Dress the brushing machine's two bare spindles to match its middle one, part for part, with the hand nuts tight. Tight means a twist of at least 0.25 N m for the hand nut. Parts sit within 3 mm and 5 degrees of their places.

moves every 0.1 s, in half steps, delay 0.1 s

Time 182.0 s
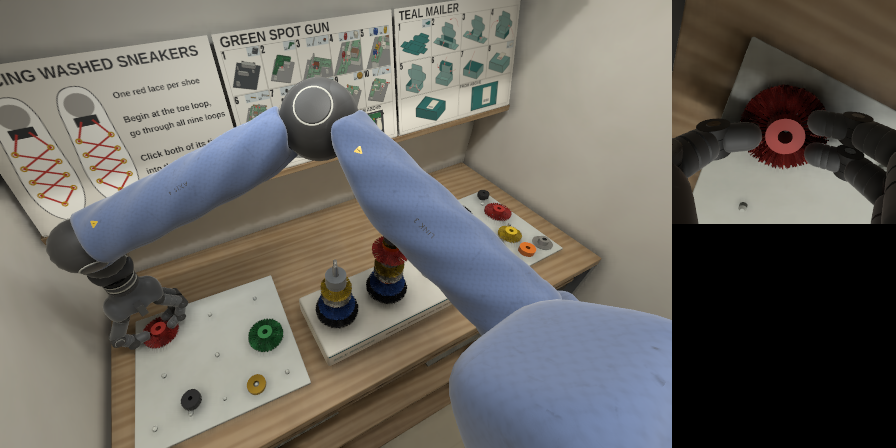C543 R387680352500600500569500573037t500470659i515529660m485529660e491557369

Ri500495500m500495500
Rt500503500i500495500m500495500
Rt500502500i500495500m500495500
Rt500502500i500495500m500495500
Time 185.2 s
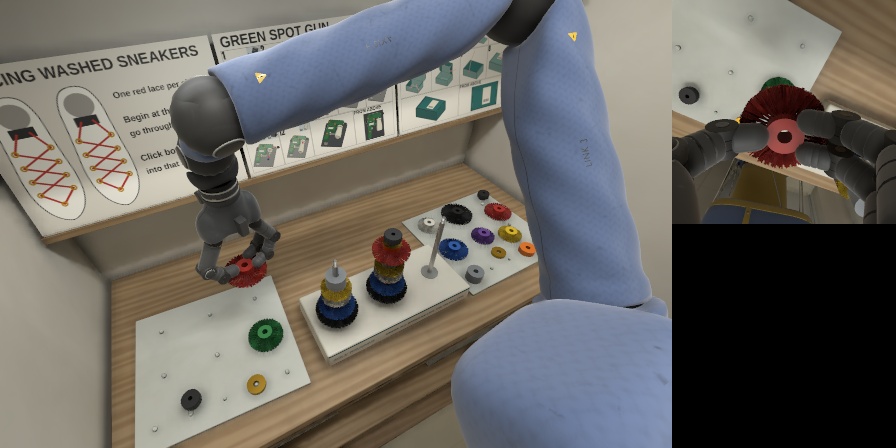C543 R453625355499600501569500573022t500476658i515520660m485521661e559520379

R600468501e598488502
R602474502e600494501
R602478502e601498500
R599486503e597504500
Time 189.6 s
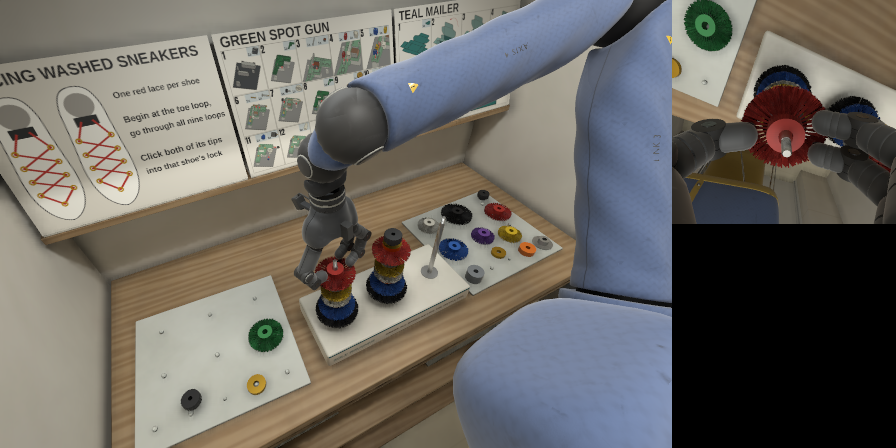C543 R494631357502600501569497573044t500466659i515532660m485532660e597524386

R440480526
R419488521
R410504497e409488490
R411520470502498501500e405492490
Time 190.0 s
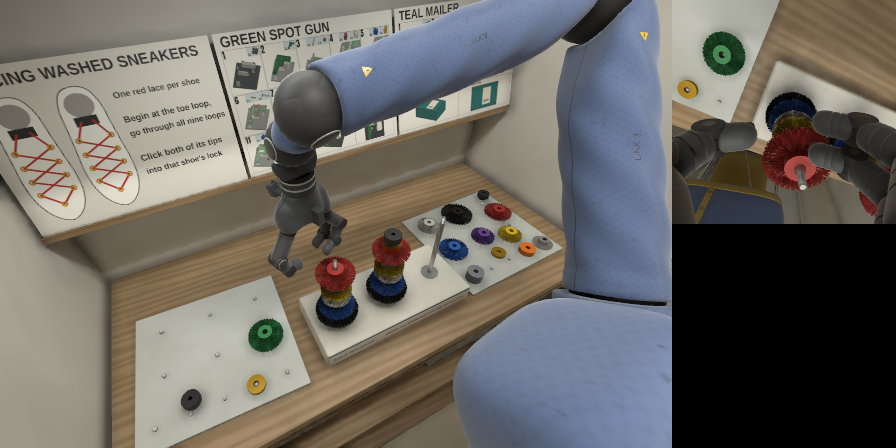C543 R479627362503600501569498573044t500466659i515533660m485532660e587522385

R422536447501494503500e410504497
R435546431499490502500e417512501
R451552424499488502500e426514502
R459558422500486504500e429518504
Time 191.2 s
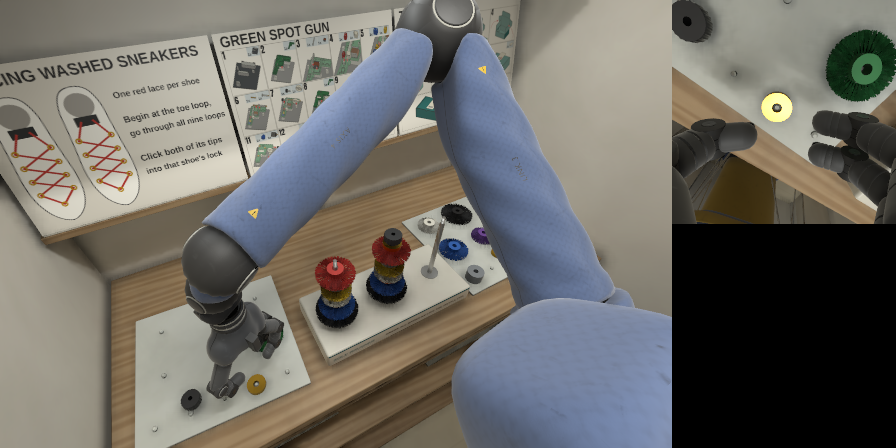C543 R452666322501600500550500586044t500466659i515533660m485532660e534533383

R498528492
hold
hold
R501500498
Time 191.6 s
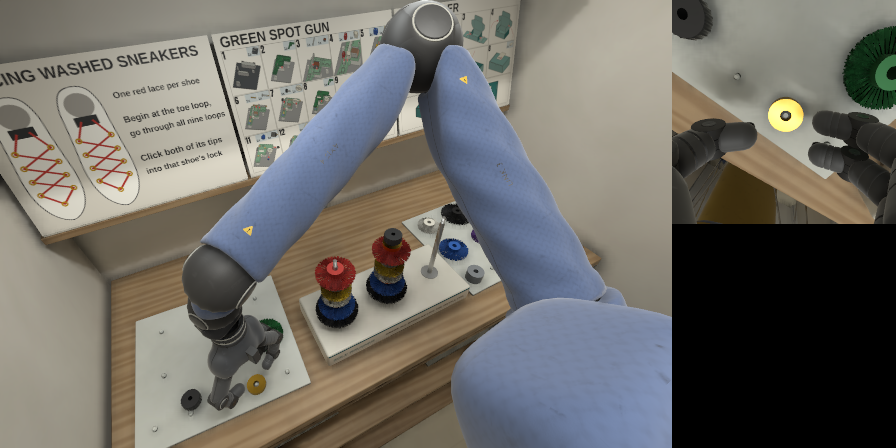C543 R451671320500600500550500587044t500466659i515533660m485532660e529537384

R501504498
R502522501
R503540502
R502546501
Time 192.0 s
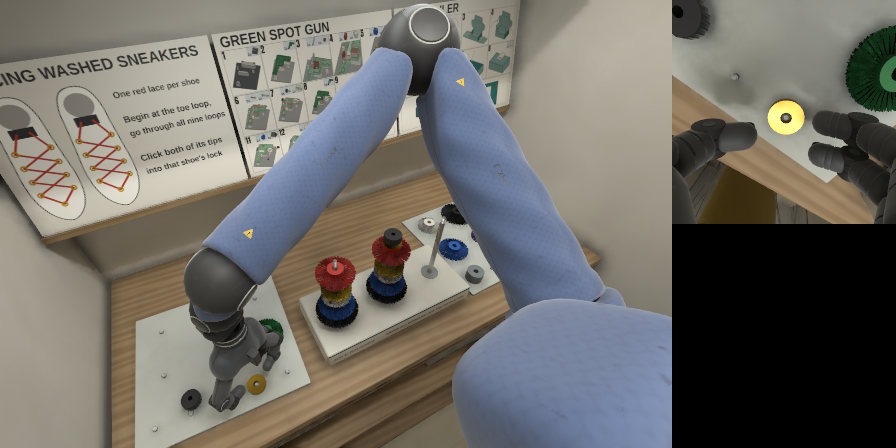C543 R451674321500600500550500587044t500466659i515533660m485532660e528539384

R500542500
R501532498e484514500
R503522499
R503510499
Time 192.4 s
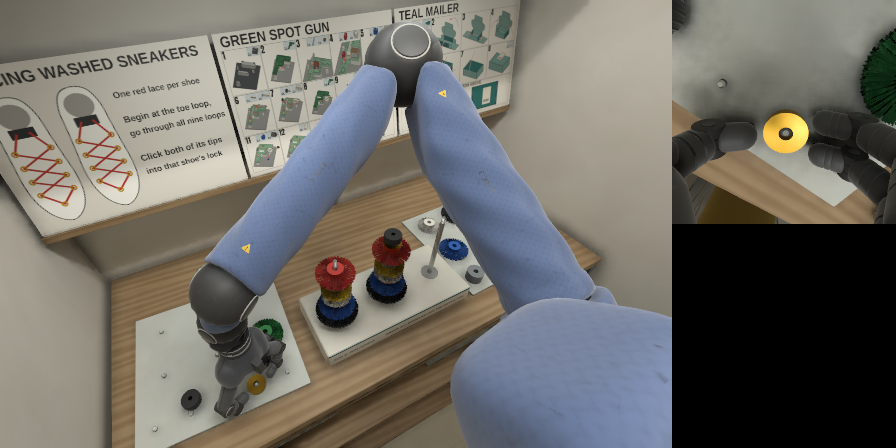C543 R451682321500600500550500587044t500466659i515533660m485532660e523544386

hold
hold
hold
hold
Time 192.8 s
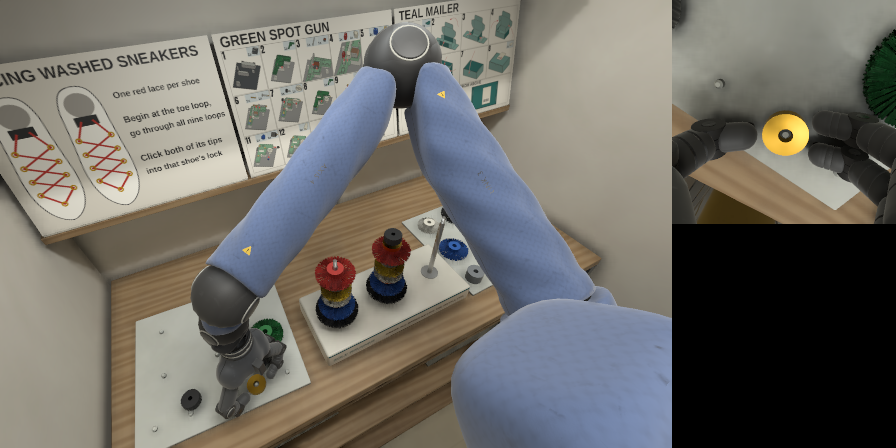C543 R451683321500600500550500587044t500466659i515532660m485532660e523544386

hold
hold
R503500499t500507500i500495500m500495500
hold
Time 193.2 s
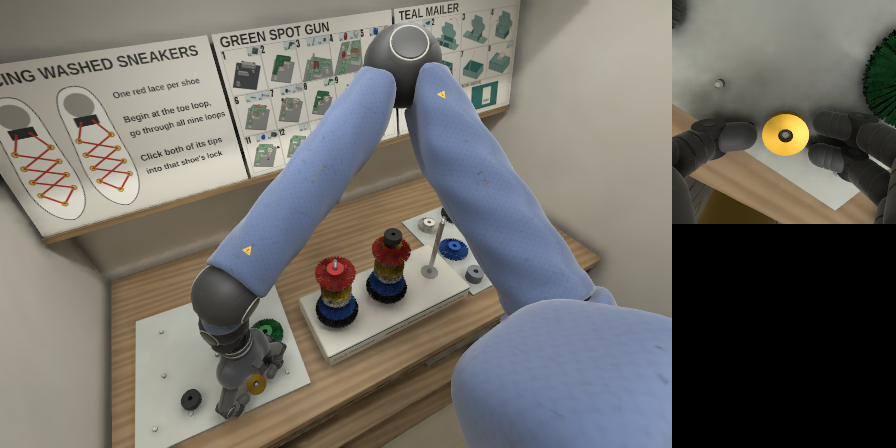C543 R451683321500600500550500587044t500466659i515532660m485532660e523544386

Ri500495500m500495500
Rt500499500i500495500m500495500
Rt500497500i500495500m500495500
Ri500500499m500495500
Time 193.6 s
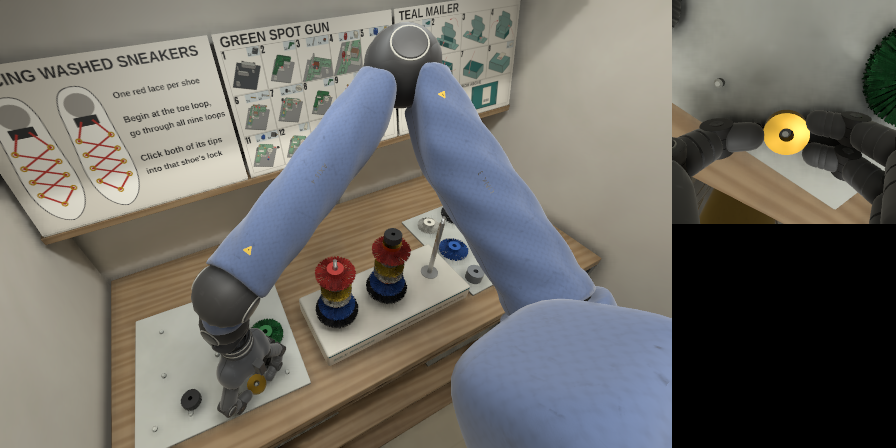C543 R452682321500600500550500587033t500471659i515527660m485526660e523544386

Rt500502499i500499499m500499499
Rt500507497i500496498m500497498
Rt500508497i500495498m500497498
Rt500505498i500496499
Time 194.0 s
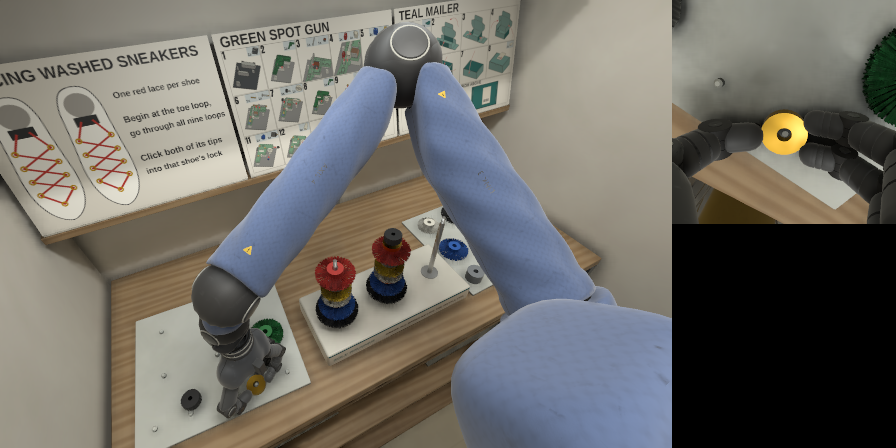C543 R452682321500600500550500587030t500472658i515525659m485524659e523544386

Rt500505498i500495498m500496498
Rt500506498i500494498m500495498
Rt500507497i500493497
Rt500509497i500491497m500492497
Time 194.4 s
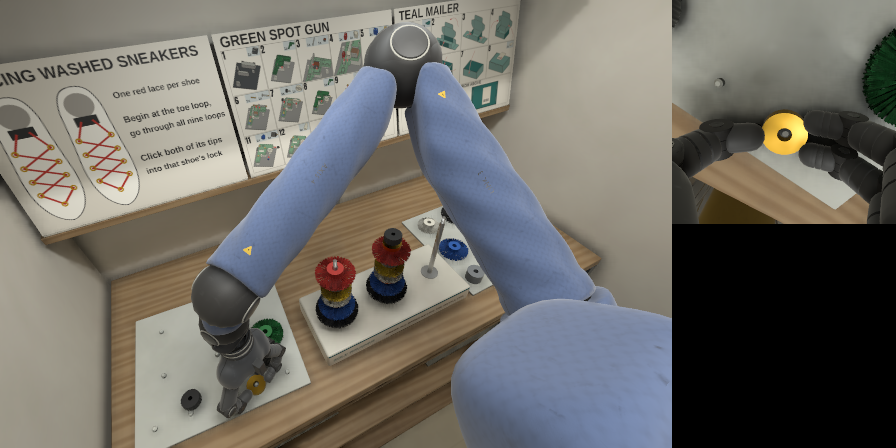C543 R451682321500600500550500587030t500472658i515525659m485524659e523544386

hold
R502492501
R502476501
R503454502
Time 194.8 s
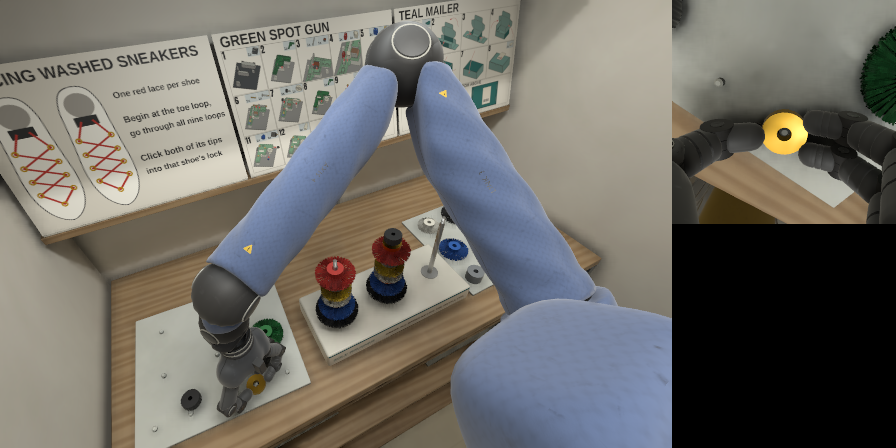C543 R452681321500600500550500587029t500472658i515525660m485524660e524544386

R509432505
R515418511500502500500t500510496i500490496m500491497e555452488
R521408516500506500500t500512495i500489495m500490496e567448487
R528406520501508498500t500513494i500488494e572450490
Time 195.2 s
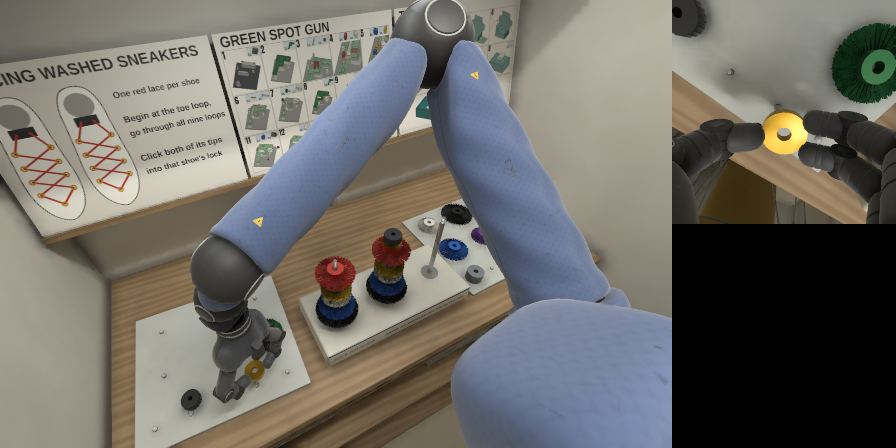C543 R454666323499600500551500586029t500472658i515524660m485524660e533536385

R532408525499508497500e578456491
R536412530498508499500e583460492
R541414533500510500500
R545418535501510498500
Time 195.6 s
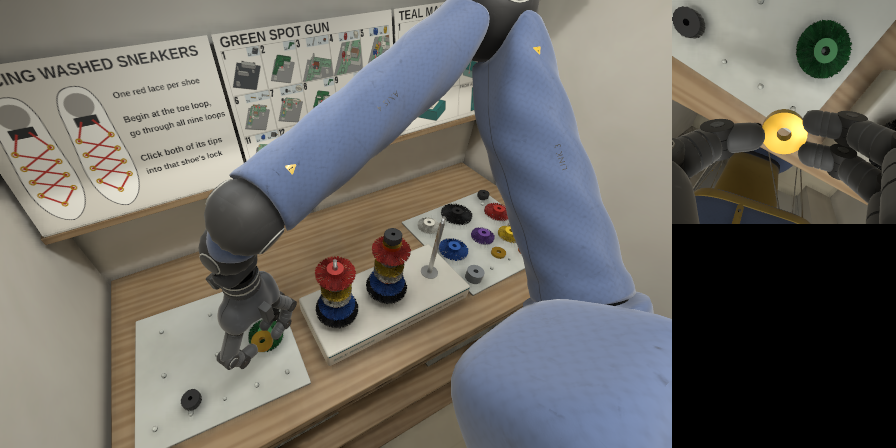C543 R461646329499600500556501583029t500472658i515525660m485524660e550526383

R549422539499510497500
R552428543499510497500
R559434547501510498500e591478489
R561442551501510498500e592482488
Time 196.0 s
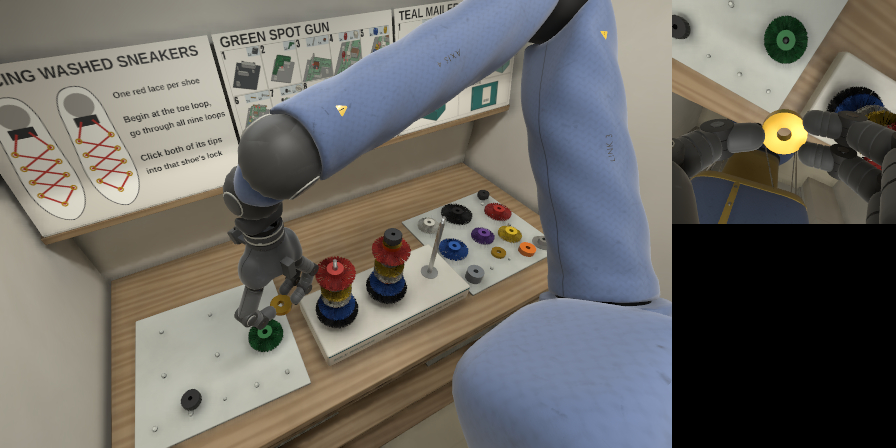C543 R471629338499600500562501578029t500472658i515524660m485524660e570521383

R568450554501510498500e592492492
R569464557499508497500e589500497
R569480557499506497500e582506501
R561494551501504498500
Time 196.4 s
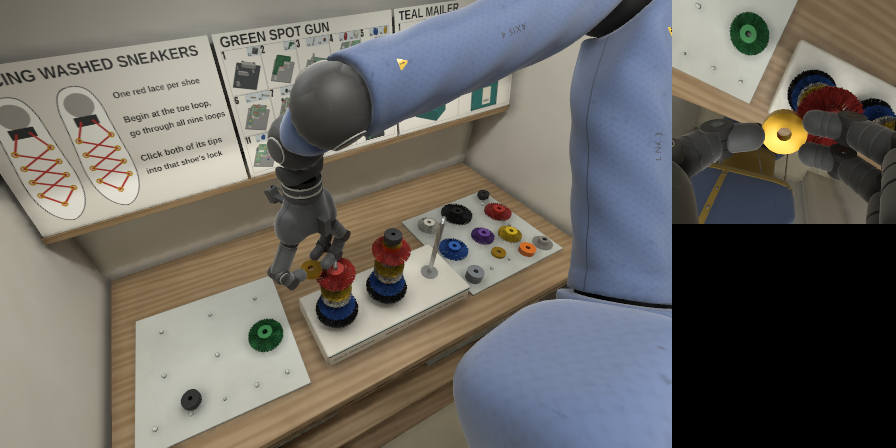C543 R486619350499600499567501574029t500472658i515524660m485524660e591520382

R547504538
R530506524
R513504510
hold
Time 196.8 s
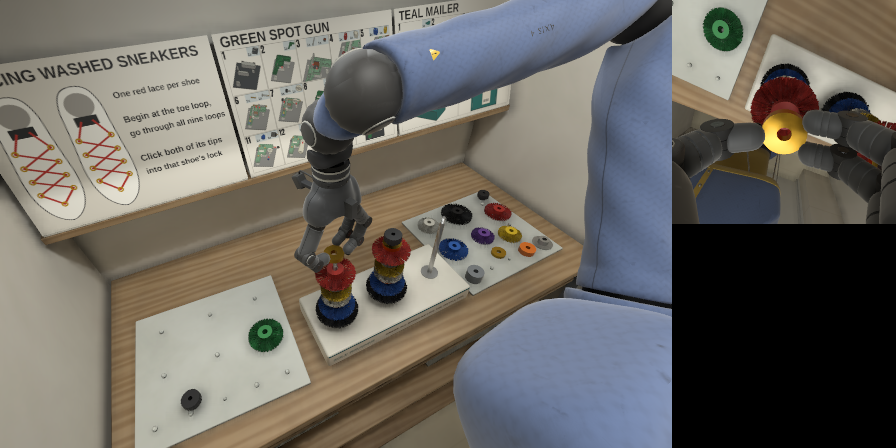C543 R495620357499600499568501573029t500472658i515525660m485524660e603523384

hold
R498502499501502498500
hold
R499504497
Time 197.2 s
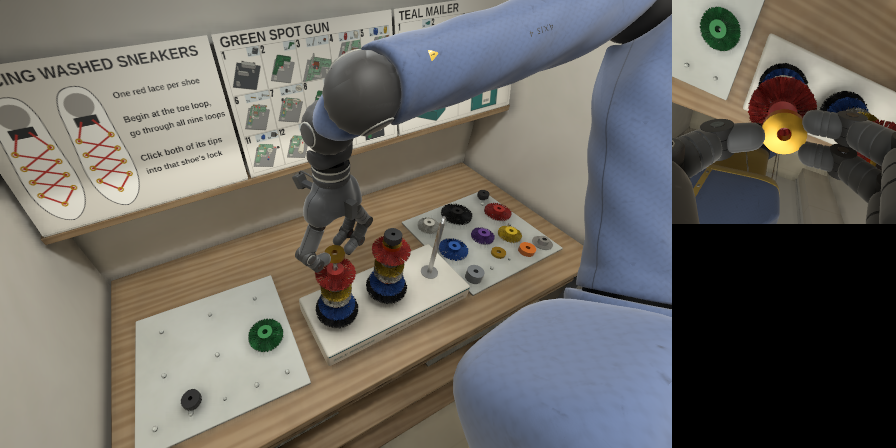C543 R495620358500600500569500573029t500472658i515524660m485524660e603522384

R498510495500498500500
R498516495
R499520497
R501524498
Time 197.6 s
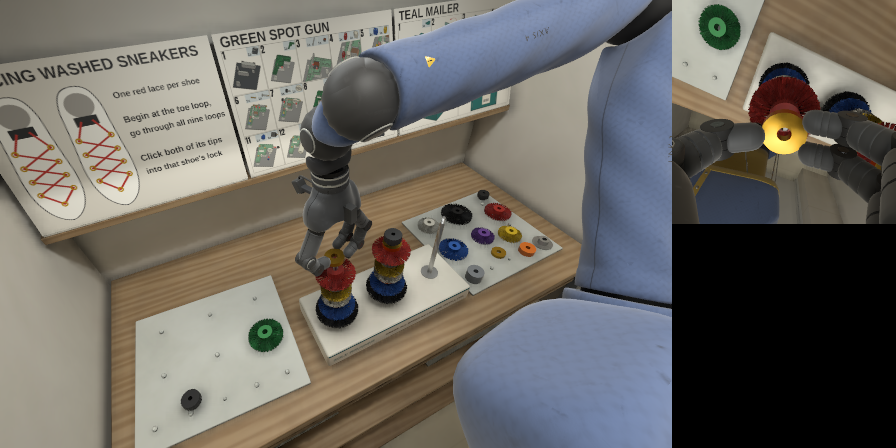C543 R495622357500600500568500573029t500472658i515524660m485524660e602523384

R501524498
R500522500e495504504
R498520499
R499514497
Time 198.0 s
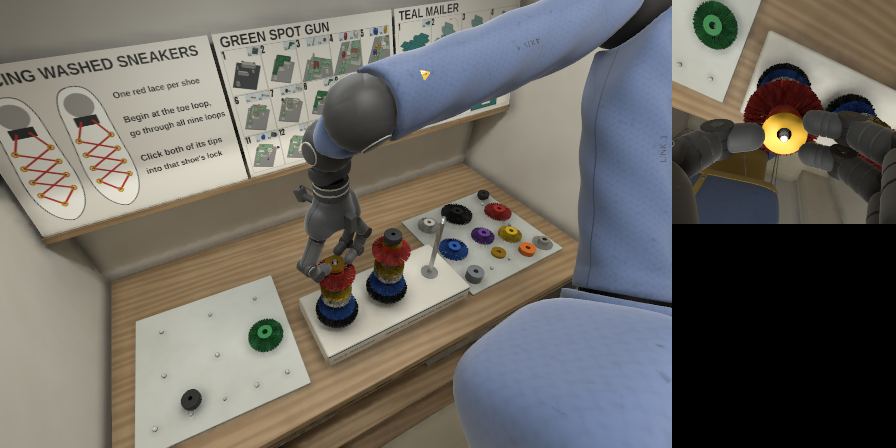C543 R495627357501600500568500573029t500472658i515524660m485524660e601525386

hold
hold
hold
hold
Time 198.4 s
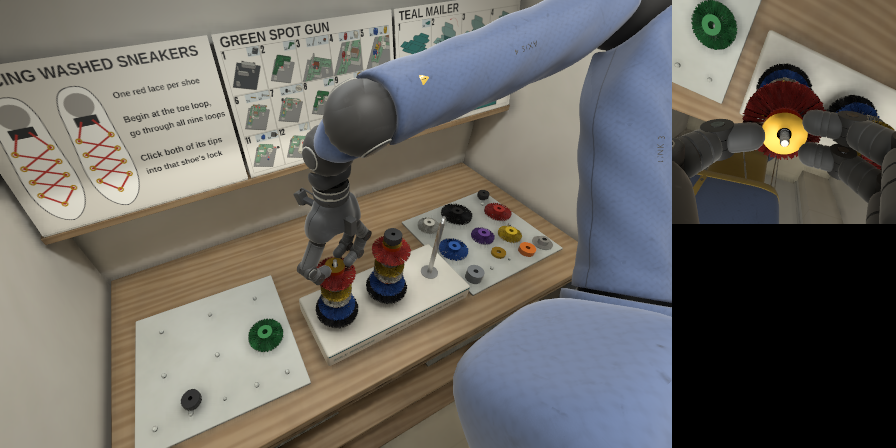C543 R495628357500600500568500573029t500473658i515524660m485524660e601525387

hold
R498502499
hold
hold
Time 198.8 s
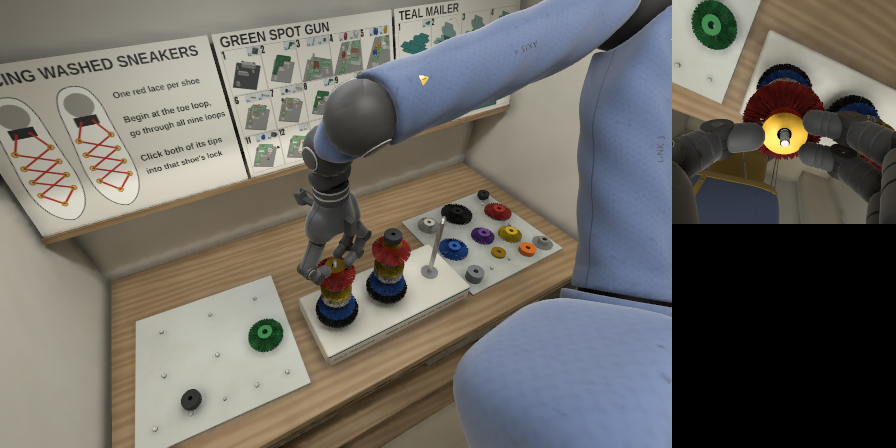C543 R495629357500600500568500573029t500473658i515525660m485524660e600525387

hold
R498498499t500506498i500493497m500495498
R498496499t500499500i500499500m500499500
Rt500498500i500502500m500502500
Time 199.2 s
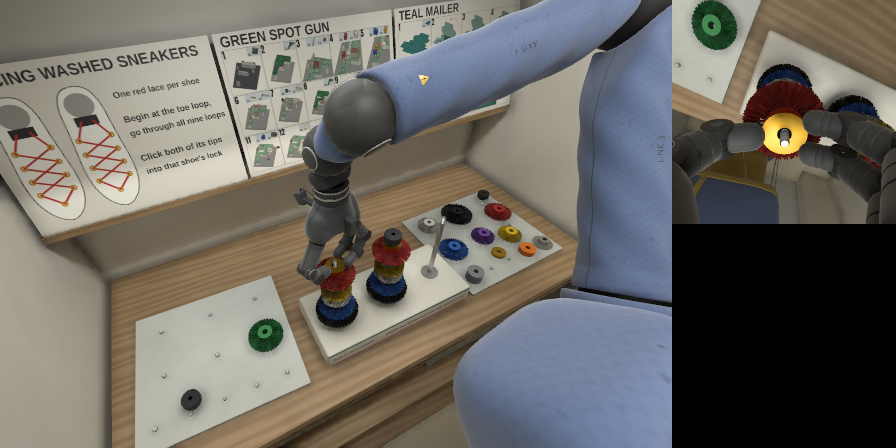C543 R494628357500600500568500573029t500473659i515524660m485524660e600525387

Rt500497500i500503500m500503500
Rt500496500i500505500m500505500
Rt500494500i500507500m500508500
Rt500496500m500506500
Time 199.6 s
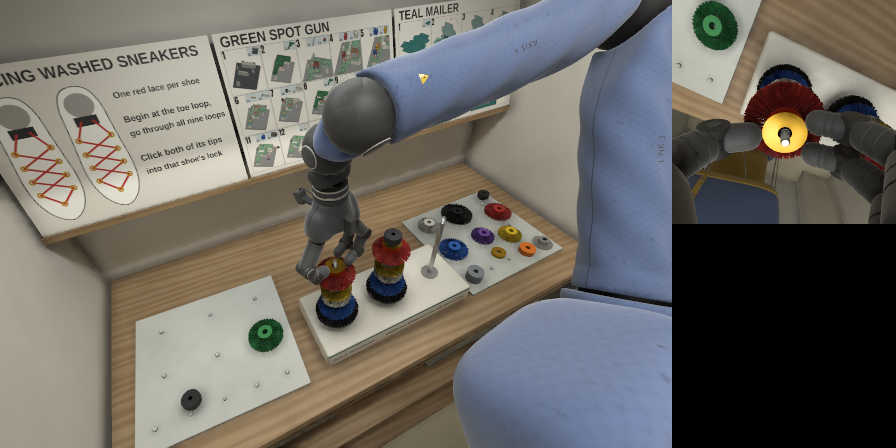C543 R494628357500600500568500573036t500469658i515528660m485527660e600525387

hold
R498500499t500501500i500501500m500501500
R486492508t500499501i500498499m500498499
R467486518t500501500i500499500m500499500
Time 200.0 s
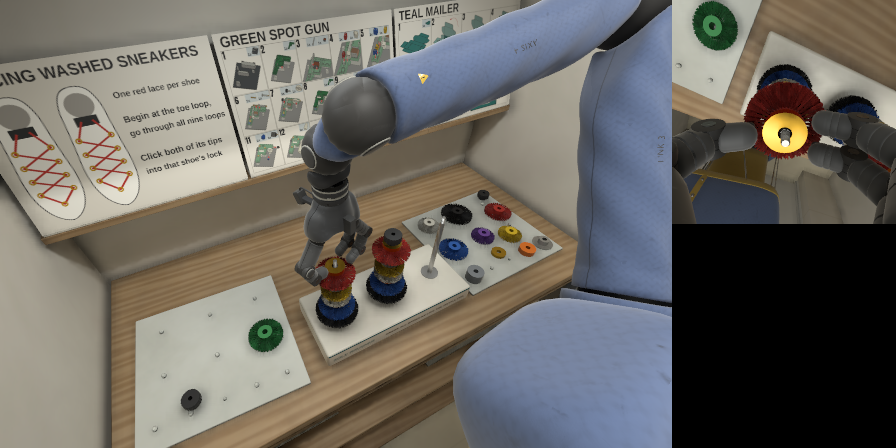C543 R494628357500600500568500573043t500466658i515532660m485532660e600525387

R441492524
R421504522e424490496
R410520509
R409532490
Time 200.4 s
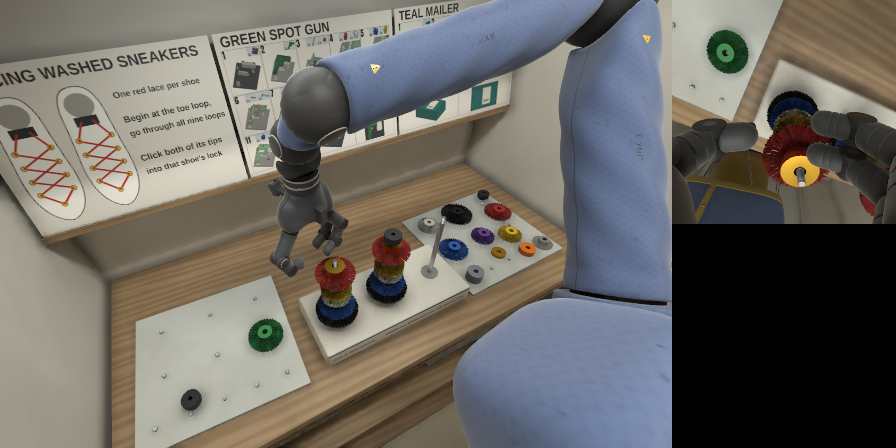C543 R480627362501600499568500573042t500467659i515531660m485531660e590524386

R413542471
R419548461503498502500
R426554451e407512498
R429556446501498503500e411514495
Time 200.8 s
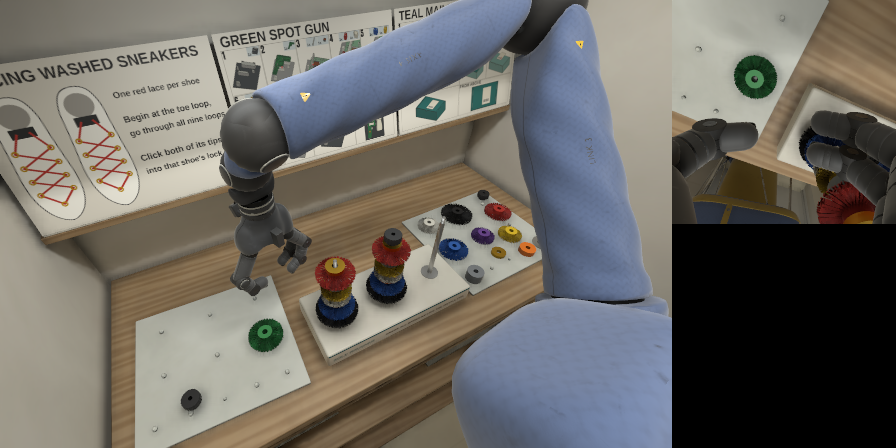C543 R462636356502600500567499574042t500467659i515531660m485531660e568525387

R435556440
R439556438501496503500
R441556437
R443556434499498502500
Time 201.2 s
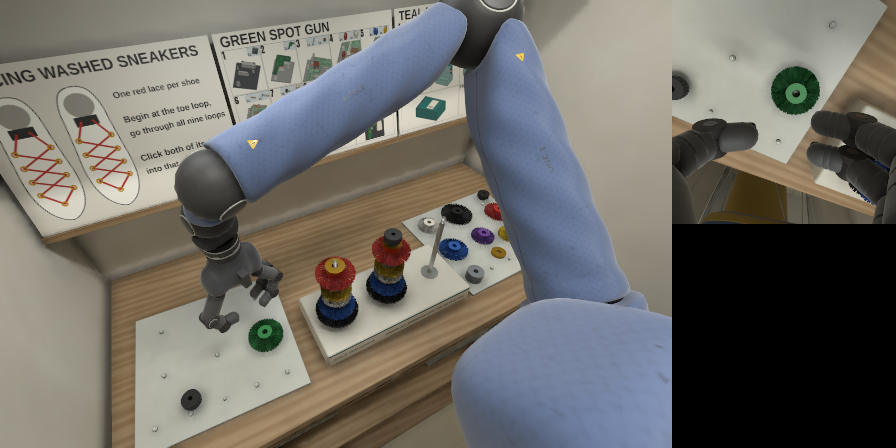C543 R448648343501600501566499575042t500467659i515531660m485531660e547529385

R444556432499498502500e415526484
R444554432499496502500e416524478
R444552432501496503500
R443550434
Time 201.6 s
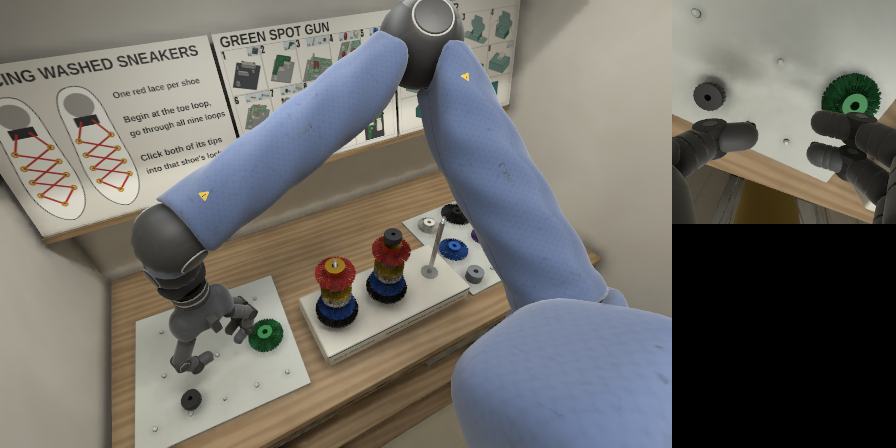C543 R437659330501600500565499576042t500467659i515531660m485531660e527535380

R443544438499498502500
R445538443499498502500
R452530455
R463520468
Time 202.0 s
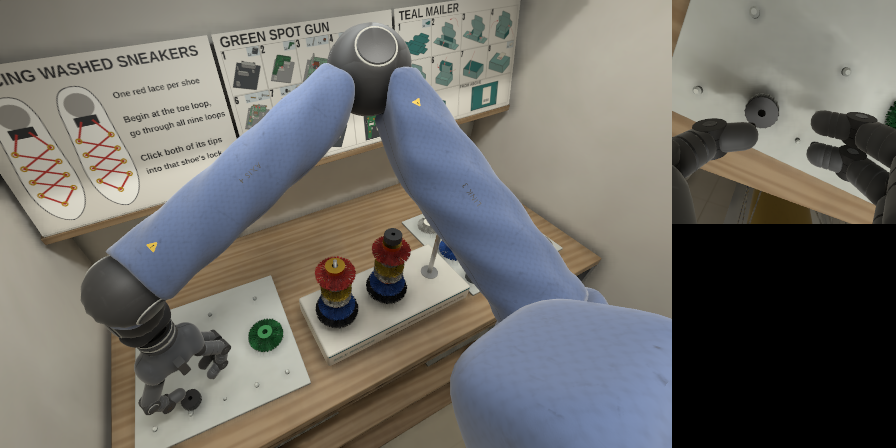C543 R425668316501600500564499577042t500467659i515531660m485531660e509541373

R481508485
R496502495
hold
hold
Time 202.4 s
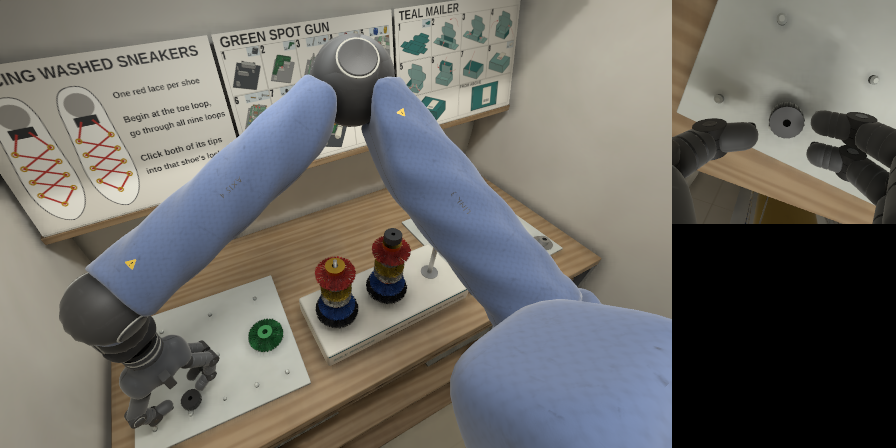C543 R419671312501600500564499577042t500467659i515531660m485531660e504544370

hold
hold
Re504494498
R504498500
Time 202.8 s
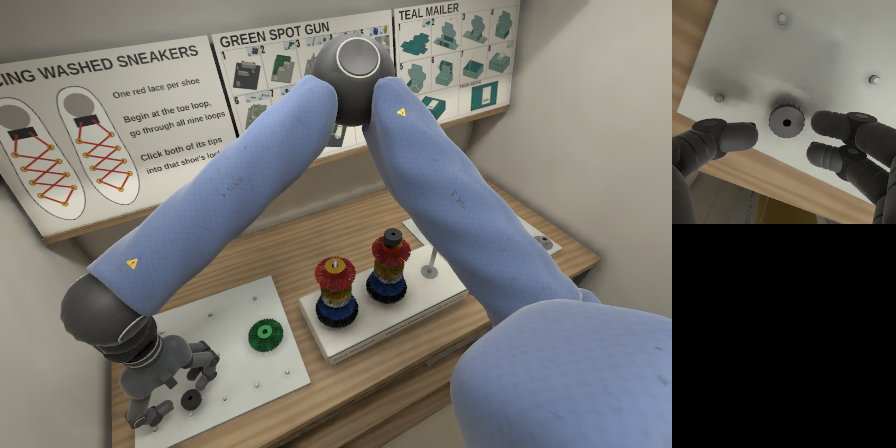C543 R419671312501600500564500577042t500467659i515531660m485531660e504544370

hold
R503500502
hold
hold
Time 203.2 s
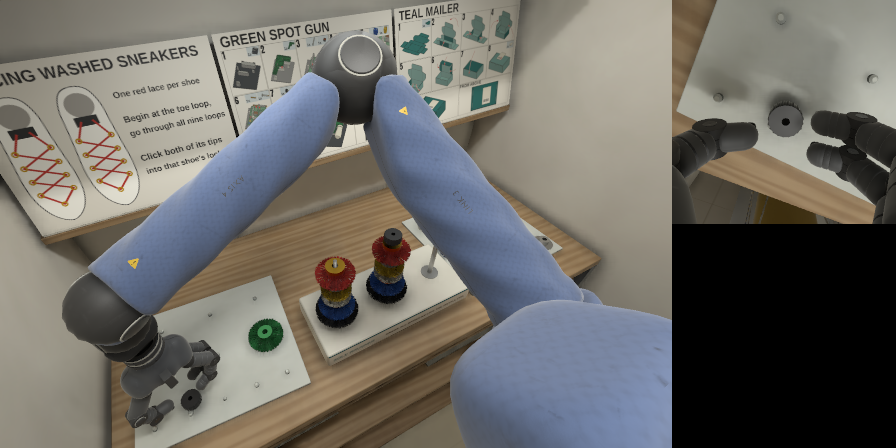C543 R420671312501600500563500577042t500467659i515531660m485531660e504543370

R503518499
R504534500
R504540500
R502534501
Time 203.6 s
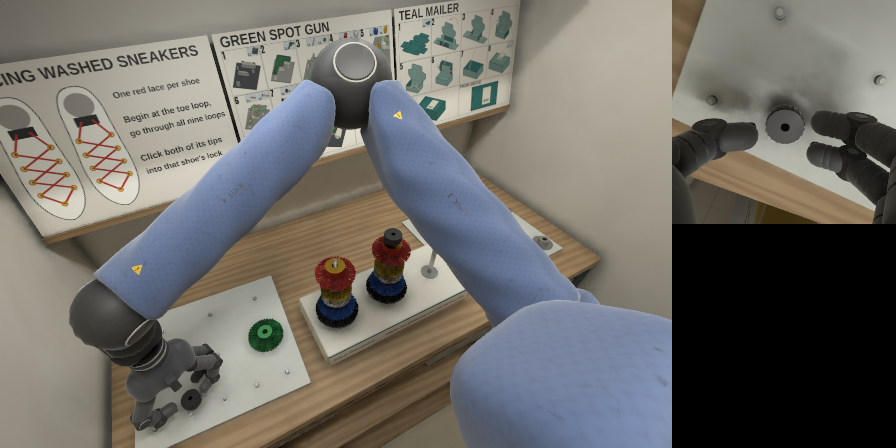C543 R420676312501600500564500577042t500467659i515531660m485531660e503545371

R502528501
R502518501
R502508501
hold
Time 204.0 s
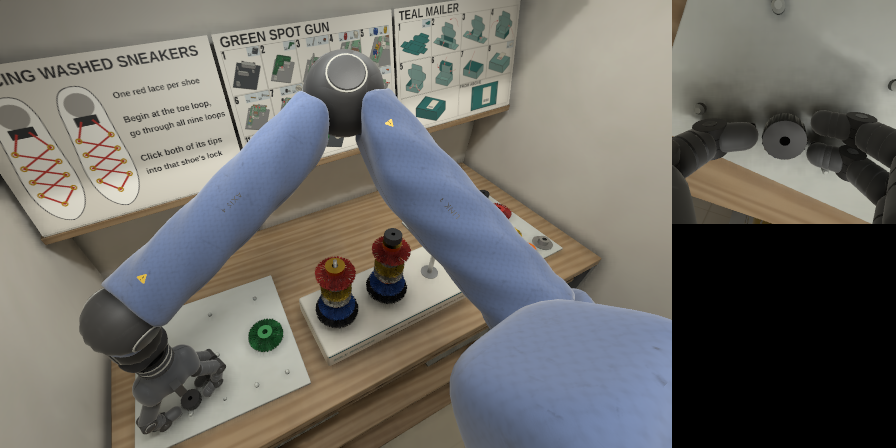C543 R420681312501600500563500577042t500467659i515531660m485531660e501549372

R503500499
hold
Rt500505500i500496500m500496500
Ri500495500m500495500
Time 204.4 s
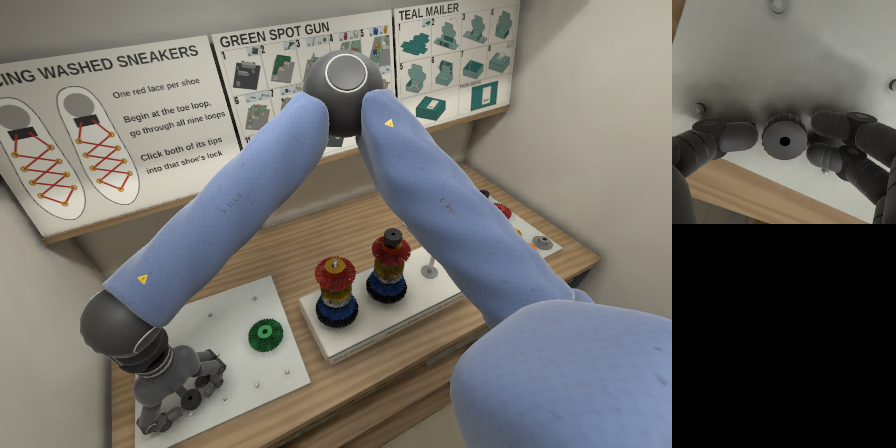C543 R420681312501600500564500577042t500467659i515531660m485531660e501549372

Rt500505500i500495500m500495500
Rt500503500i500495500m500495500
Rt500503500i500495500m500495500
Rt500498500i500495500m500498500
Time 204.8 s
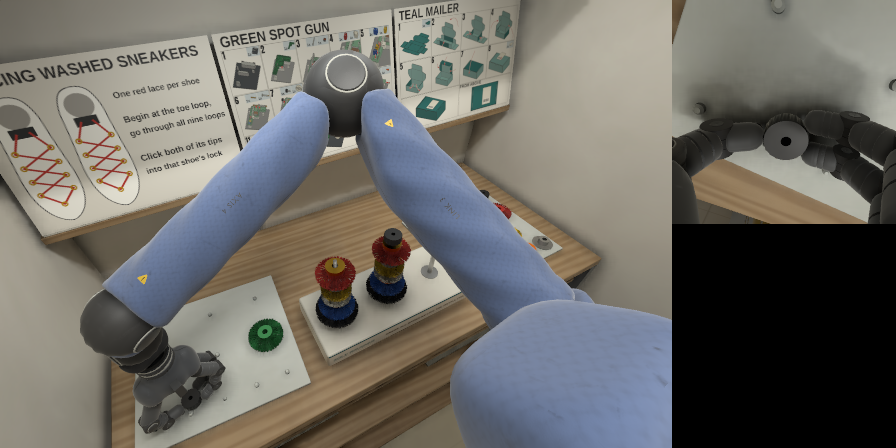C543 R420681312501600500564500577031t500472659i515526660m485526660e501549372

Rt500500499i500499499m500499499
Rt500503498i500498498m500497498
Rt500507497i500496498m500495498
Rt500505498i500497499m500496499
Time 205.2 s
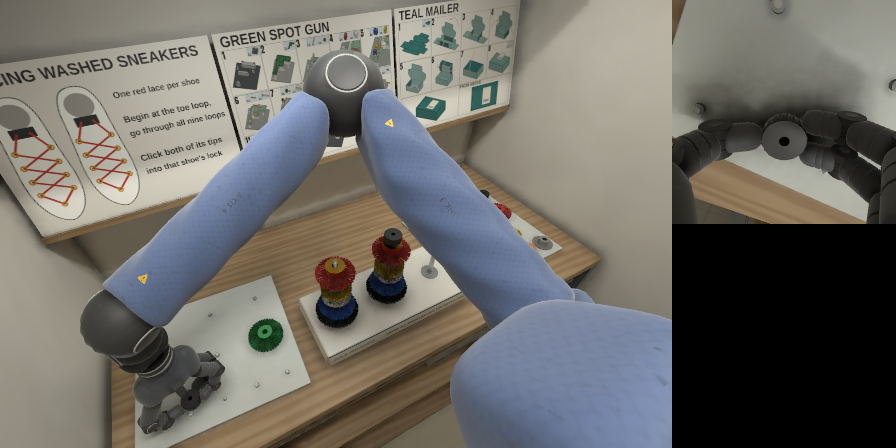C543 R420681312501600500564500577030t500472658i515524659m485524660e501549372

Rt500506498i500495499m500495499
hold
Rt500506498m500494498
Rt500507498i500494498
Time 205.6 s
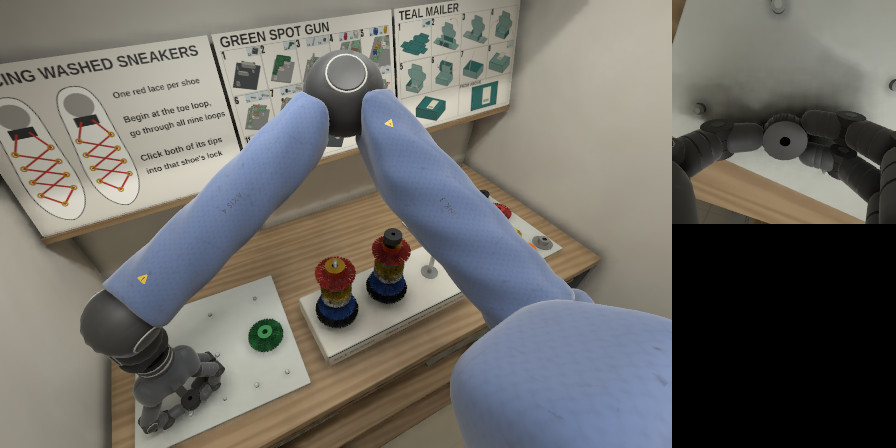C543 R420681312501600500564500577028t500473658i515523660m485524660e501549372

hold
R502496501m500494498
R503482502
R508466502t500507497
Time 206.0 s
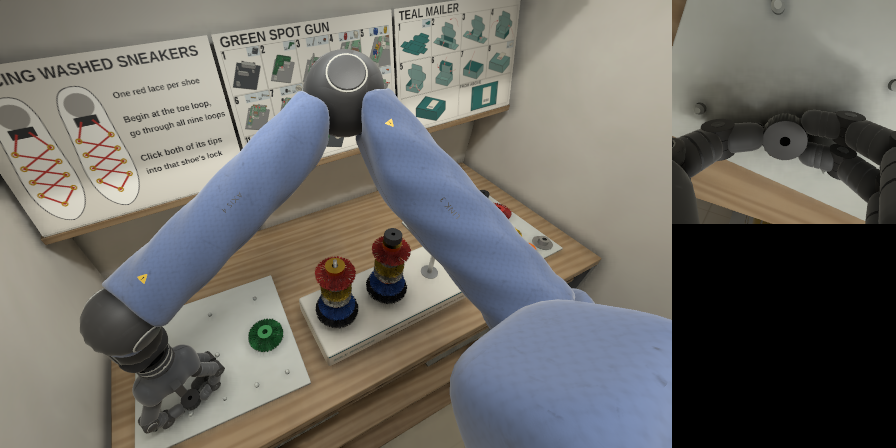C543 R420680312501600500564500577028t500473658i515523660m485523660e501549372

R518444508499498502500m500493497
R529428514499496502500t500508497e554450503
R545422523500488500500i500493497e567442503
R553422528501480498500
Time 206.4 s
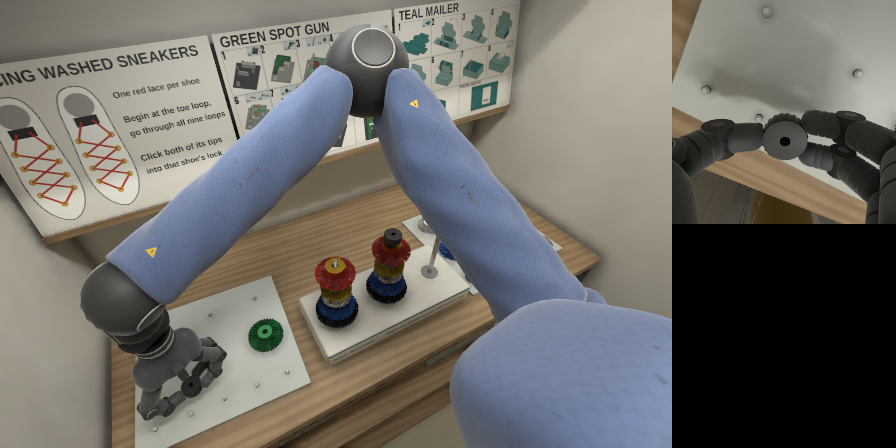C543 R424667315499600500562501579028t500473658i515523660m485523660e509542373

R561424534500474500500m500492497
R564428536498468499500
R570434539499466497500
R572438539499464497500
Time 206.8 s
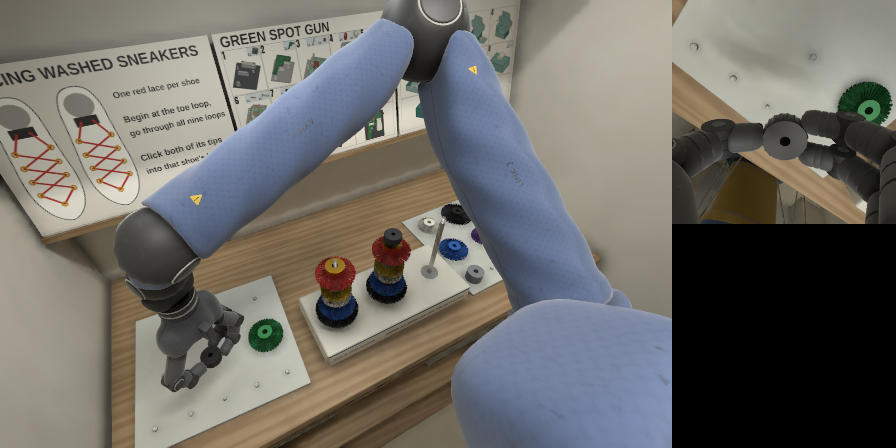C543 R437651323499600500544500590027t500473658i515523660m485523660e527530376

R574440540499464497500e598458505
R575442542499466497500e600460501
R575444542499466497500e600468501
R578448542501464498500e602472502
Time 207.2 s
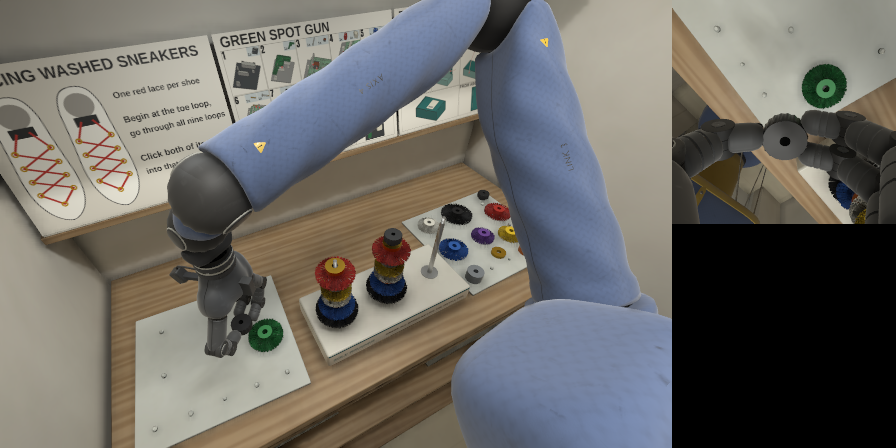C543 R453638332499600500519500598027t500473658i515523660m485523660e548522378

R579452543501464498500e603476501
R580454545499466497500e603478496
R582456546499466497500
R582458546499466497500
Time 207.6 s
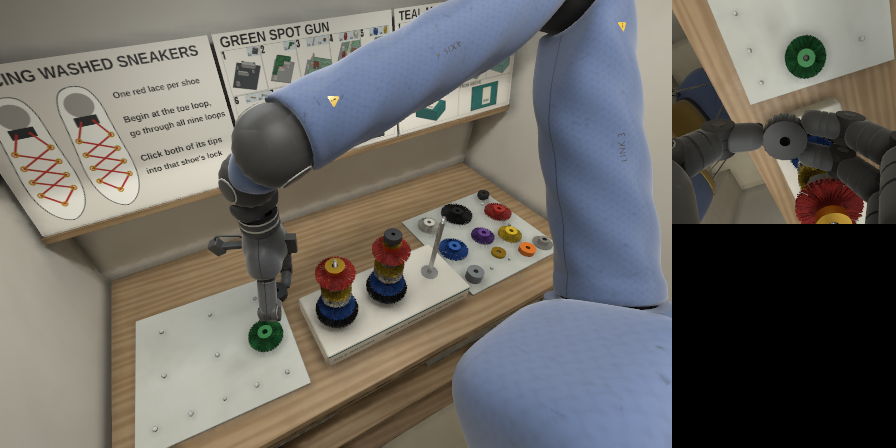C543 R470628342499600500492500600027t500473658i515523660m485523660e572517378

R582462546501466498500
R582466546501468498500e599494487
R580472545501474498500e593498486
R577480543499482497500e584504490
